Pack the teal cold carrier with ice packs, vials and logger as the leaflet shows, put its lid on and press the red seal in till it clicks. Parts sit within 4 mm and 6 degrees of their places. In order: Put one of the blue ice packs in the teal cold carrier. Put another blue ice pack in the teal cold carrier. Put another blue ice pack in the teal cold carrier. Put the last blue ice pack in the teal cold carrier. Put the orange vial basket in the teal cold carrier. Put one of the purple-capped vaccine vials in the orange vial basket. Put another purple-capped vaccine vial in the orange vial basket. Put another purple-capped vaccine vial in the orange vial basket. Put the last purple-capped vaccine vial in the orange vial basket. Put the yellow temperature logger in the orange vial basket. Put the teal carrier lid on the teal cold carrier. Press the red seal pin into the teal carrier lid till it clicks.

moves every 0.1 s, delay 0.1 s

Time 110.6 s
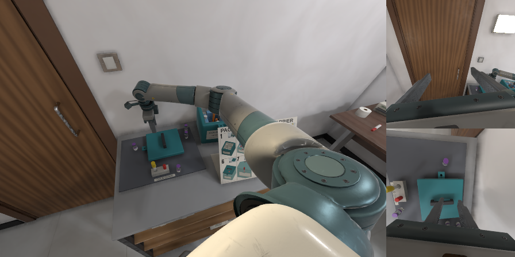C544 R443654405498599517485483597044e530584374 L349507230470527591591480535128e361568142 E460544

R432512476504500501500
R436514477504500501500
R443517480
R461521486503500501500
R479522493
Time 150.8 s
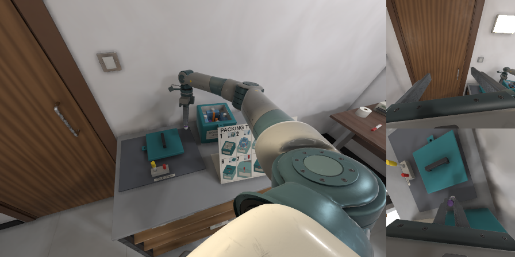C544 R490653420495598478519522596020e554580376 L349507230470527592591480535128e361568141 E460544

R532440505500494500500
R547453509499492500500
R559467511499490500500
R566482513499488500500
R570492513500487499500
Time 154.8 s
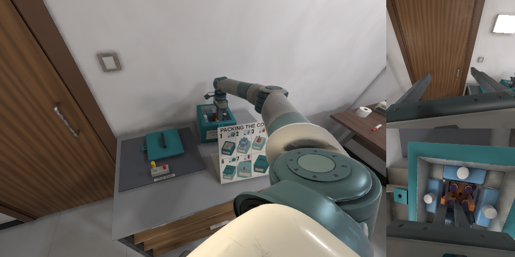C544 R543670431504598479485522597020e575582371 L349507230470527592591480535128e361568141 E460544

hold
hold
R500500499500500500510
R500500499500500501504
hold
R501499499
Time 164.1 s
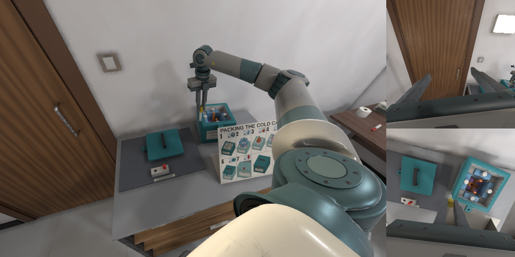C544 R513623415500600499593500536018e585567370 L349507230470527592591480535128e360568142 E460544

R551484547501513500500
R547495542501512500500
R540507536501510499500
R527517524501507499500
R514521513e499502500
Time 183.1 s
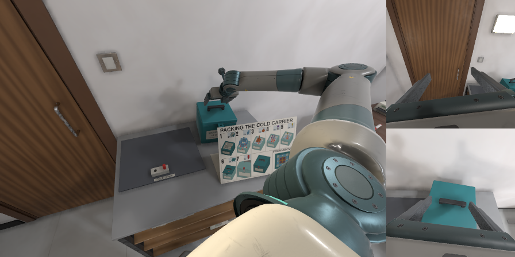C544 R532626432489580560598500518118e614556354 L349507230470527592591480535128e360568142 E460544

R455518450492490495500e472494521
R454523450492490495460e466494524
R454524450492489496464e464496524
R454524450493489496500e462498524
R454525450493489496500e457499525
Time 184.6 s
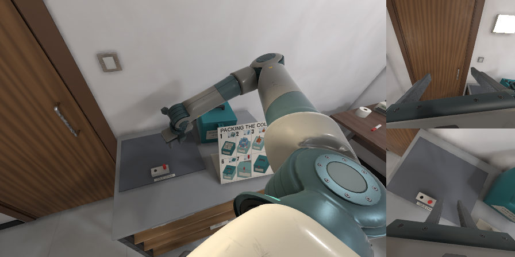C544 R477652372484595528580496560042e563558378 L349507230470527592591480535128e361568142 E460544

R466529462494491500500e453518502
R478527475e468518500
R489524487
R497517495
R501511499
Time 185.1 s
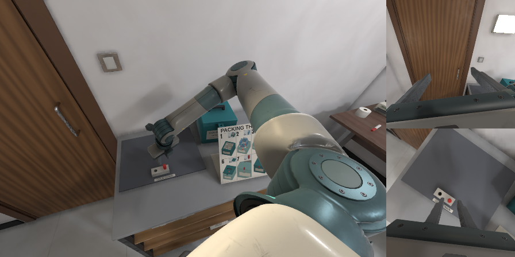C544 R464664358483597519573499568042e546564379 L349507230470527592591480535128e361568142 E460544

hold
hold
R501501500
hold
hold
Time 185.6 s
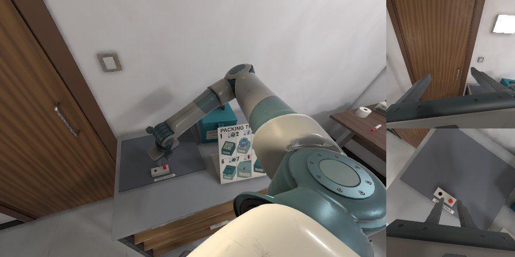C544 R463666358482597519573500568042e546567379 L349507230470527592591480535128e361568142 E460544

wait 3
R502499500
hold
hold
R502504500
R502509500
R502517501
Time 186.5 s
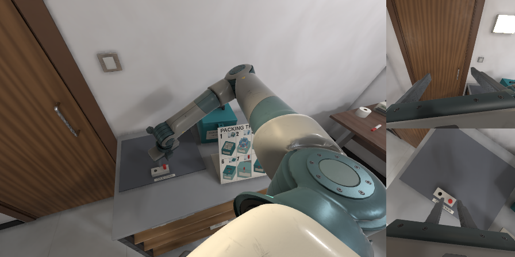C544 R464667358482597519573500568042e546567378 L349507230470527592591480535128e361568142 E460544

R501522501
R501522501
R501519500
R501512500
R501508500
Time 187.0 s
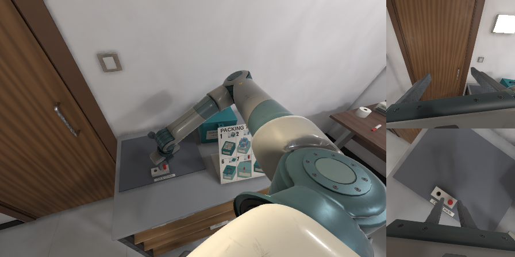C544 R464675359482597519573500568042e545572378 L349507230470527592591480535128e361568142 E460544

hold
hold
hold
R501499500500500500460
R501499500500500500460
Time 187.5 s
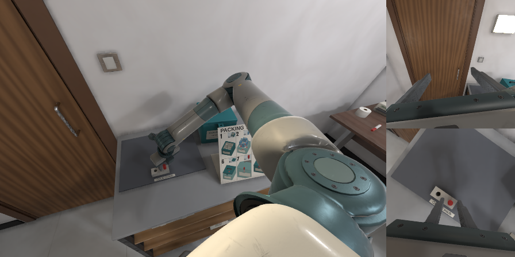C544 R464677359482597519573500568040e545574378 L349507230470527592591480535128e361568142 E460544

R501499500500500500473
hold
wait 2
R502493500e498493501
R503484501
R506469503500501500500
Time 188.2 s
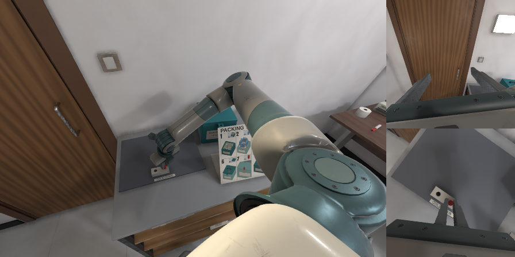C544 R464676359482597519573500568015e545573378 L349507230470527592591480535128e361568142 E460544

R513456507500502500500
R527452516499505500500e534469501
R541455524499509499500e549469499
R552461532499512499500e559471495
R558466535499513499500e564478490
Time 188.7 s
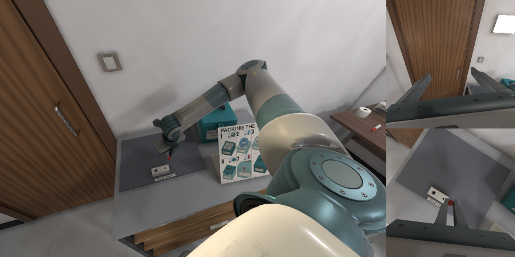C544 R472660364484597520577500564015e555563378 L349507230471527592591480535128e361568142 E460544

R560469537500513499500e566481487
R561470536500513500500e566483481
R560470537500513500500
R561470537500513500500
R561470537500514499500
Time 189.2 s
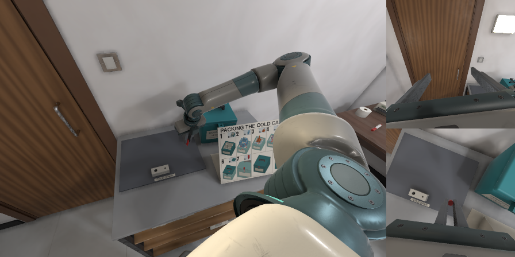C544 R496647380487597522587501549015e582555372 L349507230471527592591480535128e361568142 E460544

R561470537500514499500
R560470537500514499500
R560470537501513500500
R561470537501513500500
R560472536501513500500
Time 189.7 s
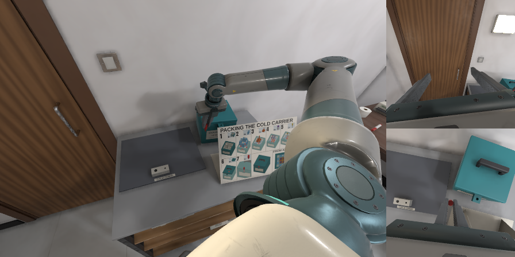C544 R520635395492597524595500531015e605553361 L349507230471527592591480535128e360568142 E460544

R558482535501513499500
R552496531501512499500
R536509522
R520518512
R507517504501502500500
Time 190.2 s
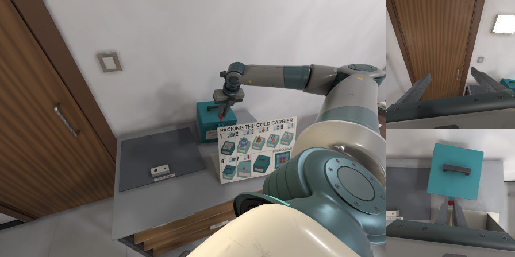C544 R540631408496597525599500516015e617555351 L349507230470527592591480535128e360568142 E460544

R502513500
hold
hold
hold
hold
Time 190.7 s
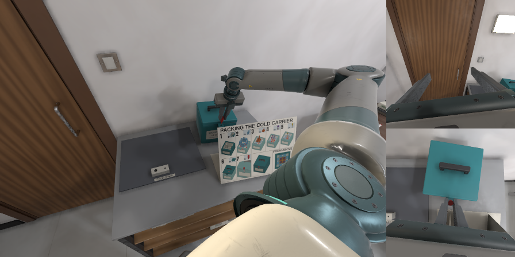C544 R541636408496597526599500515015e617556351 L349507230470527592591480535128e360568142 E460544

hold
hold
R500499499
hold
hold
R500499499
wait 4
R500502498
R500505498
R500508498
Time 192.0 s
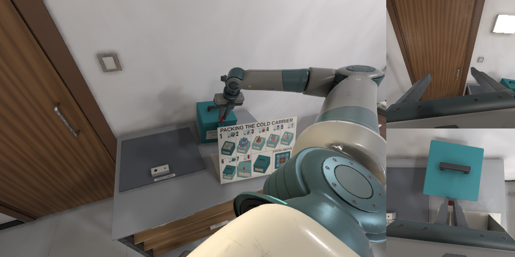C544 R540636408496597526599500515015e617556351 L349507230470527592591480535128e360568142 E460544

R500509498499500500500
R500509498
R500510498
R501510499
R500511499
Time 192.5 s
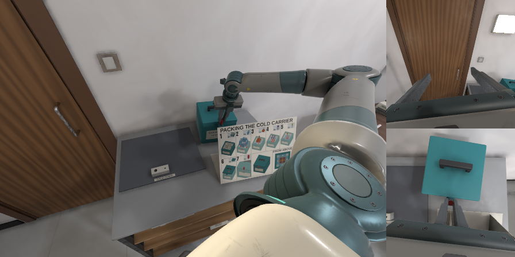C544 R540640408497597525599500515015e616557352 L349507230470527592591480535128e360568142 E460544

R500513499
R500511499
R500512499
R501513499
hold
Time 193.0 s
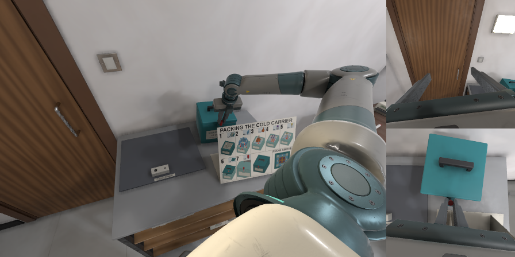C544 R540642408497596526599499515015e615557353 L348507231470527592591480535128e360568143 E460544

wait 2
R500504499
R500501499
R500499499
R500497499
hold
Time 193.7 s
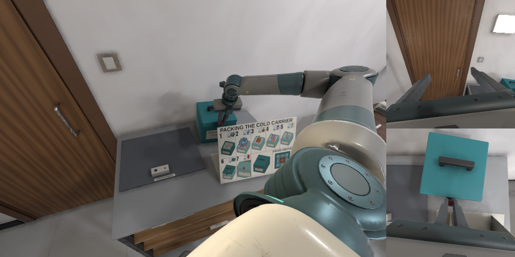C544 R540643408497597526599499515015e615557353 L348507231470527592591480535128e360568142 E460544

R500496499
hold
hold
R500496499501500501515
hold
hold
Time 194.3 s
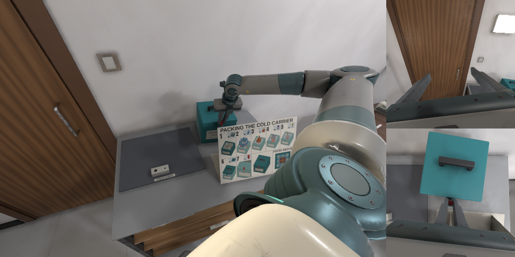C544 R540643407496597525599500515018e616557352 L349507230470527592591480535128e360568141 E460544

hold
hold
hold
hold
R501494498
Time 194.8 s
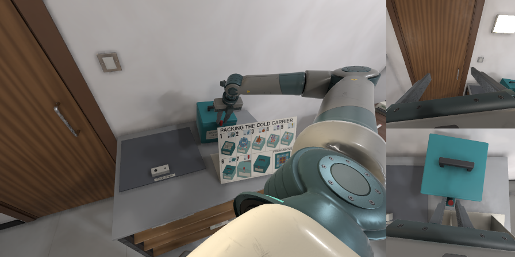C544 R540642408496597526599500515030e616557352 L349507230470527592591480535128e360568142 E460544

R501486497500500500530
R501471496
R501458494
R502445491
R503438488
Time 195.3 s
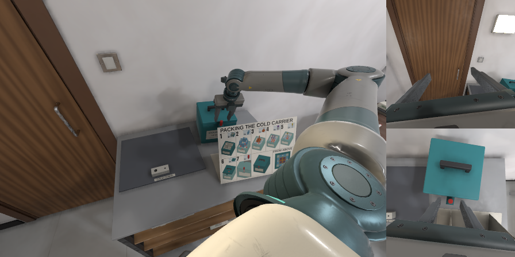C544 R540635407496597526599500515060e618556350 L349507230470527592591480535128e360568142 E460544

R503437487
R503442487
R502453490
R502466493
R501479495
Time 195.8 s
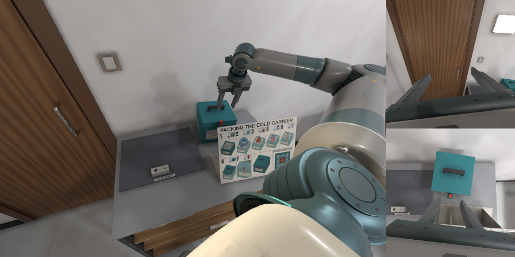C544 R541611403495596526599501515060e620554348 L349507230470527592591480535128e360568142 E460544

R501487496
hold
R501496499
hold
hold
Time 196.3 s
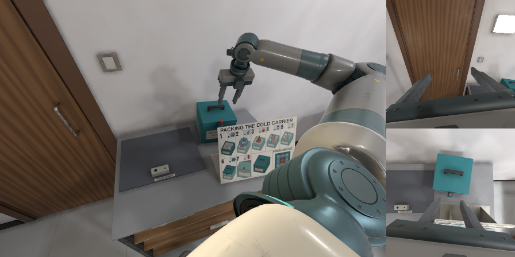C544 R541606401496597526599500515060e620554348 L349507230470527592591480535128e360568142 E460544

hold
hold
hold
hold
hold
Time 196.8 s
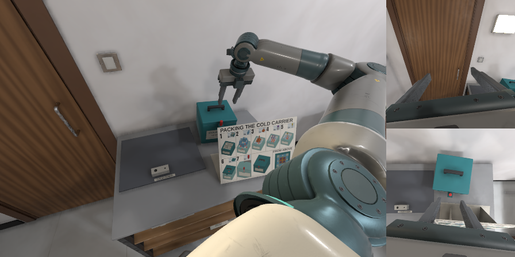C544 R541605401496597526599500515060e620554348 L349507230470527592591480535128e360568142 E460544

hold
hold
hold
hold
hold
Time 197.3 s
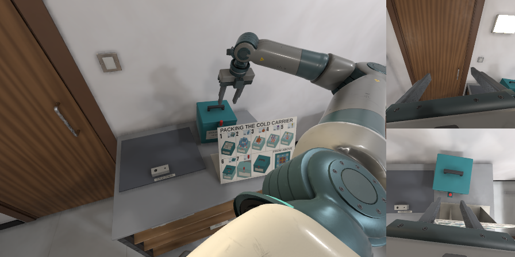C544 R541605401496597526599500515060e620554348 L349507230470527592591480535128e360568142 E460544

done
